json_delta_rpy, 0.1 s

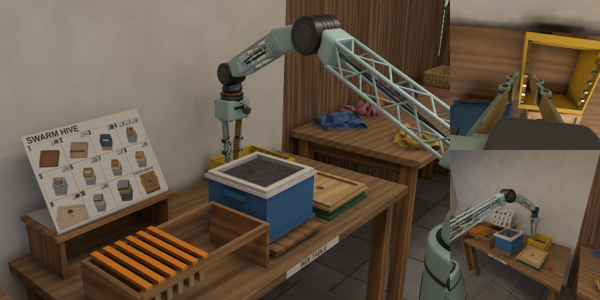R 1033 -192 147, -1 0 -100, -7 -100 0, 34. Base. Camera -290 1264 874, 64 -69 -34, -73 -68 -1

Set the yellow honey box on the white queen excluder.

{"arm": {"position": {"x": -1.0, "y": 0.3, "z": -9.6}, "rotation": {"roll": -0.1, "pitch": -0.2, "yaw": 0.5}}}
